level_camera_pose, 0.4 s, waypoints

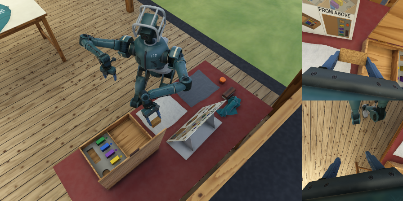R -363 1294 1113, 1 100 -1, 94 -1 -34, 76. L -17 1312 734, 31 86 -40, -77 -2 -64, 75. Base. Camera 1485, -3 82 57, 100 3 0
R409823528501600499594499466076 L496828433531586460423498436075 B500500500

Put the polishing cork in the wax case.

R409824528501600499594499467076 L496828433530587461423498436072 B604442501
